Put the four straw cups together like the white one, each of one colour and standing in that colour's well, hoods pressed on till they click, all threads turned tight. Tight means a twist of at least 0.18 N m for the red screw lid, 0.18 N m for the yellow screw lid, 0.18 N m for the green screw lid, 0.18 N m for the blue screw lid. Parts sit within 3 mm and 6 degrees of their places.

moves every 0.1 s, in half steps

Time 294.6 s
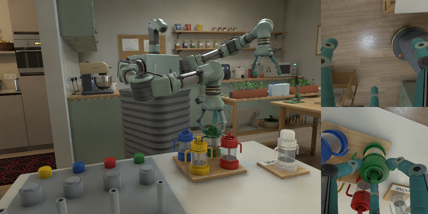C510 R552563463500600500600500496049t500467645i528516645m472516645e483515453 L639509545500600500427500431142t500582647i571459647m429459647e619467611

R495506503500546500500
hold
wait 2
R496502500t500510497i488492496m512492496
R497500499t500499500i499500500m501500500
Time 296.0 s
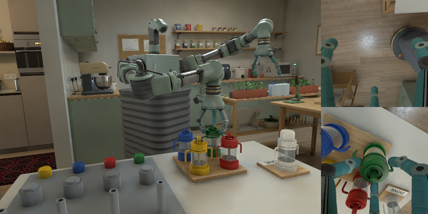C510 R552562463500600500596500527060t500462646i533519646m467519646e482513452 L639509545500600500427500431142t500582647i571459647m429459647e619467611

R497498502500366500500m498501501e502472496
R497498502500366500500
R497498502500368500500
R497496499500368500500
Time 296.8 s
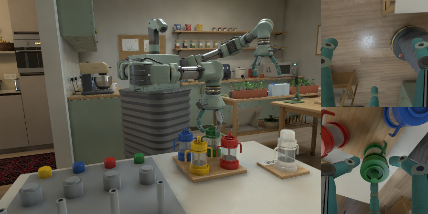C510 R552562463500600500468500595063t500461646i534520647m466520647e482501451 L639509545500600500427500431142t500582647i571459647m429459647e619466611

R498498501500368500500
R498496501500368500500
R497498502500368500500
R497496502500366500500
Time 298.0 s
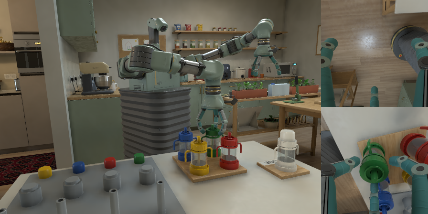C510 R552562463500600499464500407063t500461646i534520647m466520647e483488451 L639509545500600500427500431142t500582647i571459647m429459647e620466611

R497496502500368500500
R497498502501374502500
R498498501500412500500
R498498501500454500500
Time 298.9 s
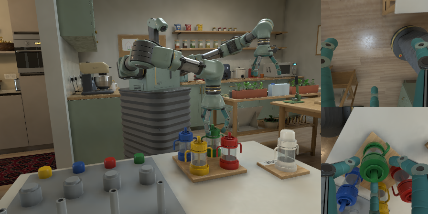C510 R552562463500600500541500409063t500461646i534520647m466520647e484484452 L639509545500600500427500431142t500582647i571459647m429459647e620466611

Rt500508500i492496500m508496500
Rt500504500i495497499m505497499
Rt500516495i480488492m521488492
Rt500503499i496498499m504498499
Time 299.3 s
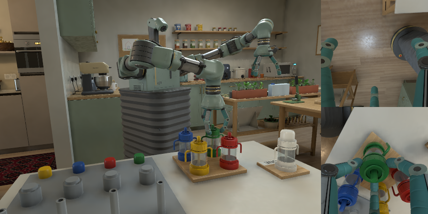C510 R552562463500600500541500409051t500466646i529516646m471516646e484484452 L639509545500600500427500431142t500582647i571459647m429459647e620466611

Rt500518494i479488492m521488492
Rt500531487i464480480m536479479
Rt500537480i457475469m543475468
Ri458476470m543475469
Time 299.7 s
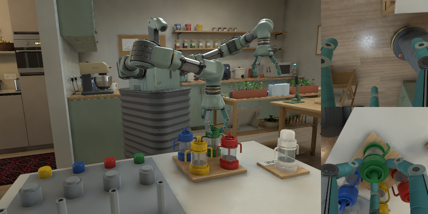C510 R552562463500600500541500409048t500468645i527516646m472517646e484484452 L639509545500600500427500431142t500582647i571459647m429459647e620466611

R497502502t500536481
R495510503i459475470
R495514503500524500500
R494514501500566500500
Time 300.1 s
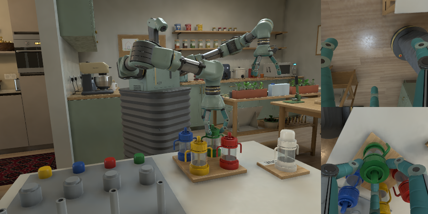C510 R552563463500600499535499406048t500469645i527517645m472517646e484485452 L639509545500600500427500431142t500582647i571459647m429459647e620466611

R496512500502606499500
R496512500502626499500
R496512500503630501500
R494512501501632502500
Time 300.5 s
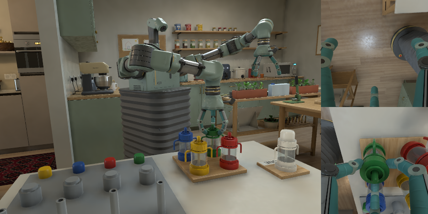C510 R552563463500600500463500407048t500469645i527516645m472517645e483488451 L639509545500600500427500431142t500582647i571459647m429459647e620466611

R494512501501632502500
R495510503500632500500
R495510503500632500500m542473469
R494510501500632500500
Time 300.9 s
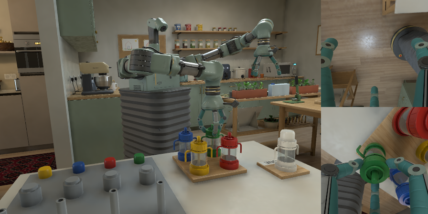C510 R552563463500600500408500461048t500469645i527516645m472517645e483491451 L639509545500600500427500431142t500582647i571459647m429459647e620466611

R494510501501632502500
R495510503500632500500
R497510502500632500500
R495510503500632500500e500540500
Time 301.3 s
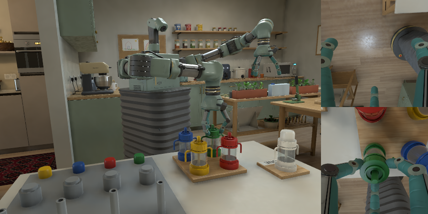C510 R552563463500600499404500529048t500468645i527516645m472517645e482495451 L639509545500600500427500431142t500582647i571459647m429459647e620466611

R497510502502632499500e498544501
R497510502500632500500t500535482m541472470e501542502
R497508502501632502500e502538503
R497510502501632502500
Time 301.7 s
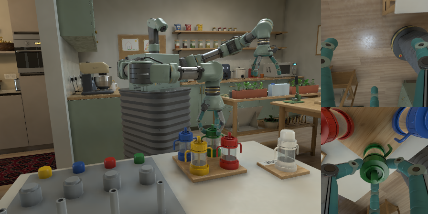C510 R551563463500600500463500593048t500468645i527516645m472517645e482501451 L639509545500600500427500431142t500582647i571459647m429459647e620466611

R497508502501632502500
R497508502500632500500
R497510502500614500500
R495516503500584500500
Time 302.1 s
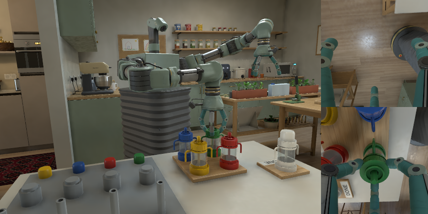C510 R551563463500600500536500593048t500468645i527516645m472517645e482506451 L639509545500600500427500431142t500582647i571459647m429459647e620466611

R495520503500554500500
R495526503501538502500
R495528503501534502500m543475470
R495528503502534503500
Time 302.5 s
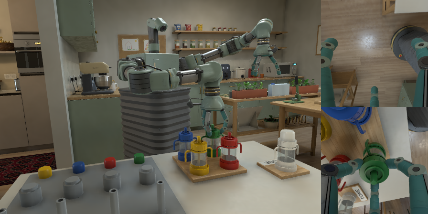C510 R551564463501600499558500582048t500468645i527516645m472517645e482509451 L639509545500600500427500431142t500582647i571459647m429459647e620466611

R495528503501534502500
R494526501502534503500
R492526502501530502500
R492526502502522503500
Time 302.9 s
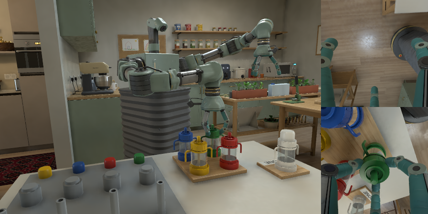C510 R551564463501600499572500570048t500468645i529514645m474518645e482510452 L639509545500600500427500431142t500582647i571459647m429459647e620466611

R499498498500494500500
R499498498500486500500
hold
hold
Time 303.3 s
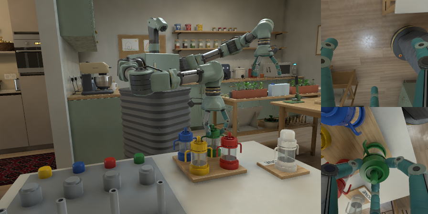C510 R552563463501600500568500573048t500468645i528515645m474518645e482509452 L639509545500600500427500431142t500582647i571459647m429459647e620466611

hold
hold
R498500501
R498500501500492500500
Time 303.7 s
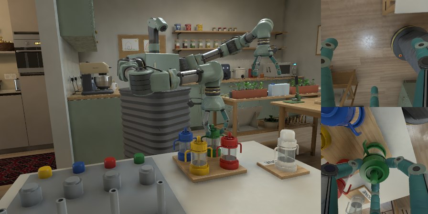C510 R552563463501600500568500573048t500468645i528515645m473518645e482510452 L639509545500600500427500431142t500582647i571459647m429459647e620466611

R498500501500484500500i458476471m542475470
hold
hold
hold
R497500499500498500500t500528488i466480481m534480481
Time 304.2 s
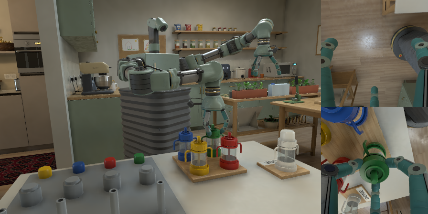C510 R552563463501600500563500578048t500468645i528514645m474518645e482509452 L639509545500600500427500431142t500582647i571459647m429459647e620466611

Rt500510497i487493496m513492496
R496498500t500499500i500500501m499500500
Rt500498500i501501500m499501500
Rt500497500i502501500m498501500
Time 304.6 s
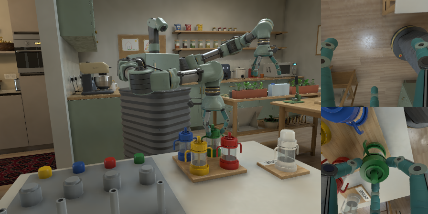C510 R552563463501600500562500578053t500465646i530516646m471519646e481509451 L639509545500600500427500431142t500582647i571459647m429459647e620466611

R498500501t500497500i502501500m498501500
Ri502501500m498501500
Rt500499500
Rt500499500i502502500m498500500
Rt500498500i502502500m497500500
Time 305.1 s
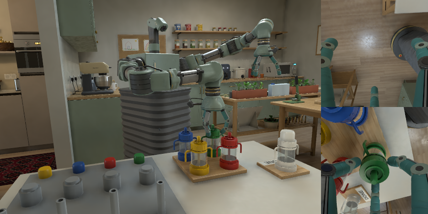C510 R552564463501600500562500578059t500462646i533518646m469520646e482509452 L639509545500600500427500431142t500582647i571459647m429459647e620466611

Rt500498501m497500501
Ri501502501
hold
Rm499500500
R497494499
R496478500
R496460500
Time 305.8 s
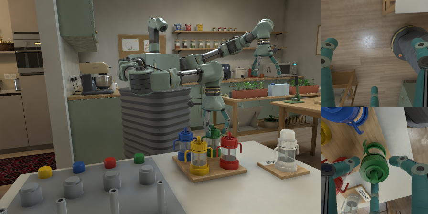C510 R552563463501600500562500578064t500461647i535520647m466520647e482508451 L639509545500600500427500431142t500582647i571459647m429459647e620466611

R491444501
R484438500499502498500
R457438497500508500500
R430446495500516500500
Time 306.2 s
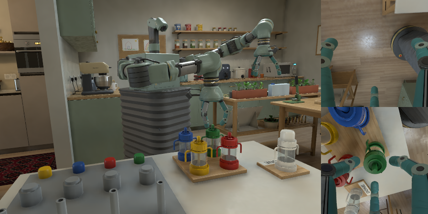C510 R549553463501600499563500577064t500461647i535520647m465520647e479502450 L639509545500600500427500431142t500582647i571459647m429459647e620466611

R399458490500522500500
R382470488500526500500
R372482487500526500500
R369492486501528502500
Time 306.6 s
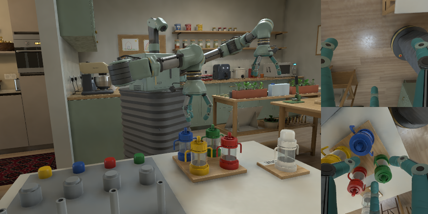C510 R530547460501600499574500567064t500461647i535520647m465520647e462500447 L639509545500600500427500431142t500582647i571459647m429459647e620466611

R370504488501528502500
R372512487501528502500
R373520489501526502500
R375530488501526502500
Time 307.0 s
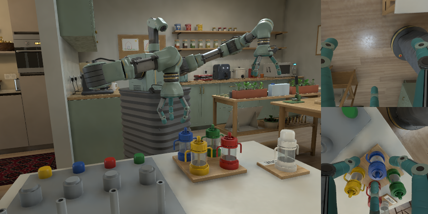C510 R508549458501600499584500554064t500461647i535520647m465520647e439502448 L639509545500600500427500431142t500582647i571459647m429459647e620466611

R379540487501526502500
R385552489500528500500
R394564490500526500500
R405574493500526500500
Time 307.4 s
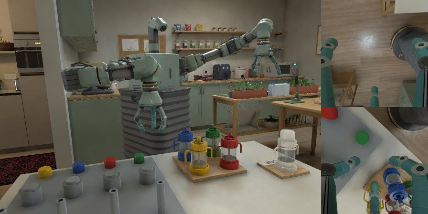C510 R487558456501600499592500539064t500461647i535520647m465520647e416504455 L639509545500600500427500431142t500582647i571459647m429459647e620466611

R425574495501522502500
R444570496500520500500
R464556498500512500500
R478542499
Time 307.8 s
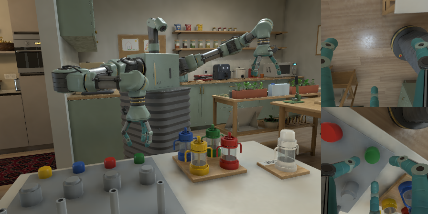C510 R476571455500600500596500528064t500461647i535520647m465520647e406505461 L639509545500600500427500431142t500582647i571459647m429459647e620466611

R489522502500502500500
hold
hold
hold
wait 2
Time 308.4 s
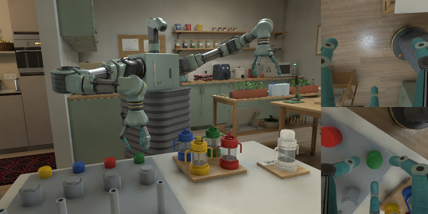C510 R474574455500600500596500527064t500461647i535520647m465520647e405506462 L639509545500600500427500431142t500582647i571459647m429459647e620466611

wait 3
R501516502t500505500i495497500m504497500
R502534499
R502548499t500505500i495497500m504497500
R500548500t500504499i495497498m504497499
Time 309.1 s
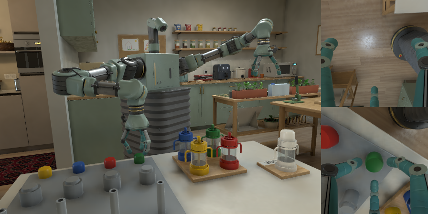C510 R475579454500600500596500527054t500465647i530517647m469518647e405508461 L639509545500600500427500431142t500582647i571459647m429459647e620466611

R498540501t500515495i481489492m519489493
R498530504t500505499i493496498m507496498
R499516503t500496502i505503502m497502502
Rt500494502i507504503m494504503
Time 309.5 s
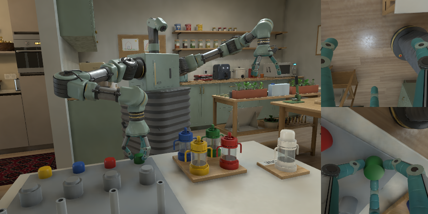C510 R475584454500600500596500527042t500470646i524514645m475514645e406510461 L639509545500600500427500431142t500582647i571459647m429459647e620466611

Ri507504502
Rt500499500i502501500m498501500
hold
Rt500504500i496498500m504497500
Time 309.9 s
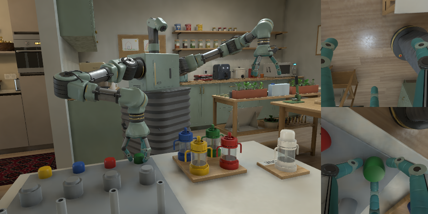C510 R475585454500600500596500527051t500467647i529517646m471517647e406510461 L639509545500600500427500431142t500582647i571459647m429459647e620466611

Rt500511500i490494500m510494500
Rt500503499i496498499m505498499
Rt500502500i498499500m502499500
Rt500504498i496497498m505497498
Rt500509498i491495497m510494497
Rt500511496i487492495m514492494
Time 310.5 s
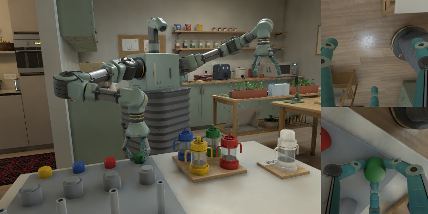C510 R475585454500600500596500527040t500472646i525514646m476514647e406510461 L639509545500600500427500431142t500582647i571459647m429459647e620466611

Ri487493495
hold
hold
R501476502
R503452501500498500500
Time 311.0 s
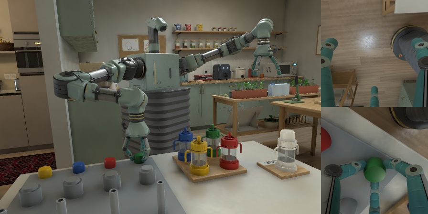C510 R475585454500600500596500527038t500473646i524514646m477514646e406510461 L639509545500600500427500431142t500582647i571459647m429459647e620466611

R515418503500490500500
R528398504500482500500
R552388509500476500500
R571390510501474502500
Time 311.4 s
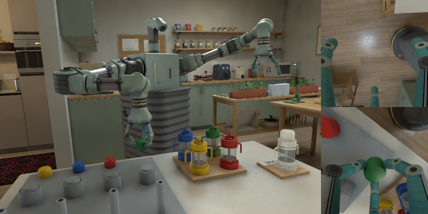C510 R479569455500600500594500535038t500473646i524514646m477514646e409507459 L638509545500600500427500431142t500582647i571459647m429459647e620466611

R590398512501474502500
R602408512500472500500e620480451
R613422515500472500500e626476454
R619432516500472500500
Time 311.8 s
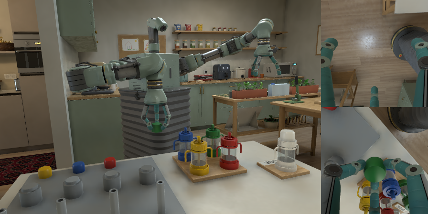C510 R497552456500600500586500550038t500473646i524514646m477514646e427504451 L639509544500600500427500431142t500582647i571459647m429459647e620466611

R624444518500472500500m512491495
R627452516500472500500
R630466517500472500500
R632476516500474500500
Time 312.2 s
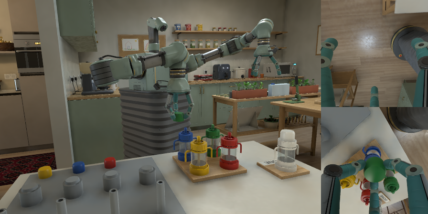C510 R516544459499600500578500563038t500473646i524514646m476513647e452499446 L639509545500600500427500431142t500582647i571459647m429459647e620466611

R631492518499474498500
R627502516499474498500
R611520516499476498500
R592528511499480498500
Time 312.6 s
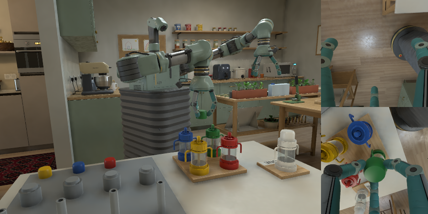C510 R542544462499600500565500576038t500473646i524514646m476513647e474497449 L639509545500600500427500431142t500582647i571459647m429459647e620466611

R563534509499486498500
R540530505
R518520503
hold
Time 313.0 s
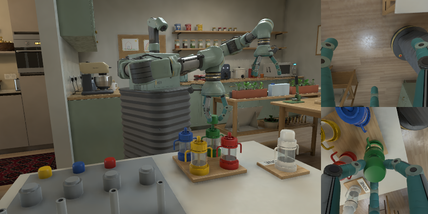C510 R552550463499600500560500580038t500473646i524514646m476513647e483500451 L639509545500600500427500431142t500582647i571459647m429459647e620466611

hold
R496498500
hold
hold
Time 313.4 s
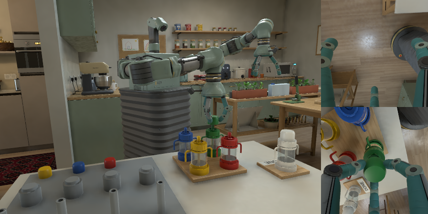C510 R552550463500600500560500580038t500473646i524514646m476513647e483500451 L639509545500600500427500431142t500582647i571459647m429459647e620466611

hold
R496496500
R495498499
hold
R496498500
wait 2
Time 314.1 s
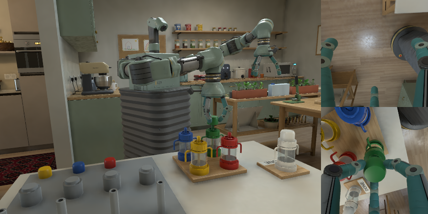C510 R551550463500600500561500580038t500473646i524514646m476513647e483500451 L639509545500600500427500431142t500582647i571459647m429459647e620466611

Rt500517493i480488490m521488489
R498500501t500525488i469482481m532482480
R497504499t500527487i468481479m533481478
R497506499m533480478
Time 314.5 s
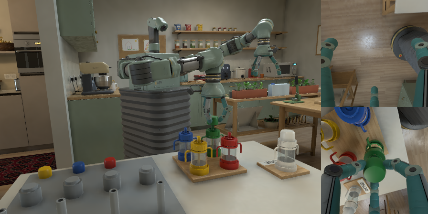C510 R551551463500600500561500580037t500474646i523513646m477513646e483500451 L639509545500600500427500431142t500582647i571459647m429459647e620466611

R496506500
R497506502
R497508502
R498510501
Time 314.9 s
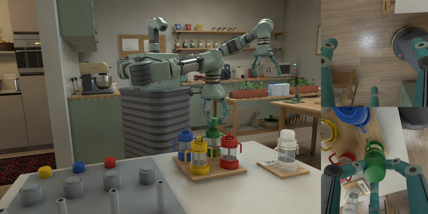C510 R551552463500600500561500580037t500474646i523513646m477513646e482502451 L639509545500600500427500431142t500582647i571459647m429459647e620466611

R498510501
R498510501
R498508501
R498508501
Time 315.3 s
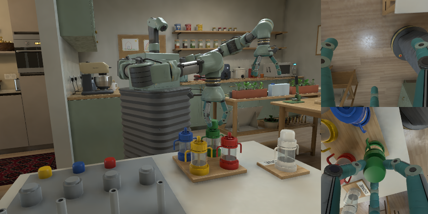C510 R551554463500600500561500580037t500474646i523513646m477513646e482503451 L639509545500600500427500431142t500582647i571459647m429459647e620466611

R497508499
R496508500
R496508500
R497510502
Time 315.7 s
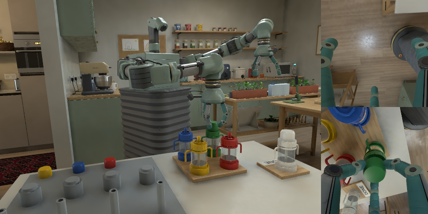C510 R551556463500600500561500580037t500474646i523513646m477513646e482504451 L639509545500600500427500431142t500582647i571459647m429459647e620466611

R497510502
R497510502
R495512503
R495516503
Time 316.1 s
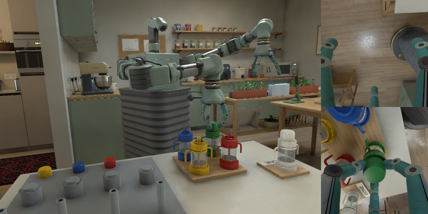C510 R551557463500600499561500580037t500474646i523513645m477513646e482505451 L639509545500600500427500431142t500582647i571459647m429459647e620466611

R495520503
R495524503
R495526503
R492530502
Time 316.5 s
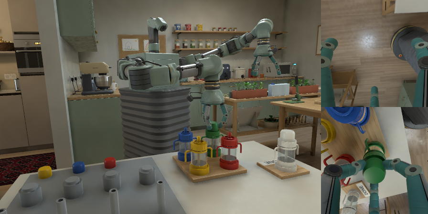C510 R551557463501600499561500580036t500473646i522513645m477513645e482505451 L639509545500600500427500431142t500582647i571459647m429459647e620466611

R492534502
R499498498501500502500
R499496498
hold
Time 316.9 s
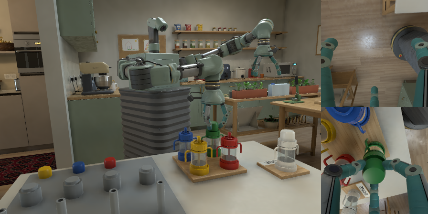C510 R551557463500600499561501580036t500473646i522512644m476513646e482505451 L639509545500600500427500431142t500582647i571459647m429459647e620466611

hold
hold
hold
hold
